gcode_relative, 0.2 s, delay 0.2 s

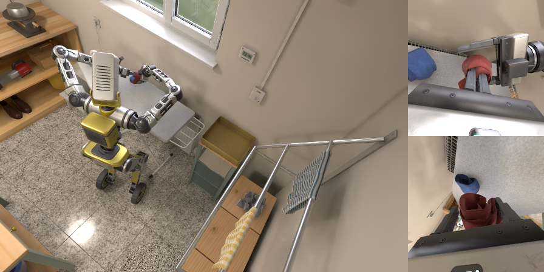R 504 60 1005, 21 61 -76, -82 -31 -48, 83. L 486 69 1032, 53 -73 -44, -52 -69 51, 4. Base. Camera -681 -676 2195, 60 6 -80, 33 -93 18

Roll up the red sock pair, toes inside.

T1 G91 G1 X0.0 Y0.4 Z-0.3 A0.0 B0.0 C0.0 S75.8
T2 G91 G1 X0.0 Y0.0 Z0.0 A0.0 B0.0 C0.0 S0.1
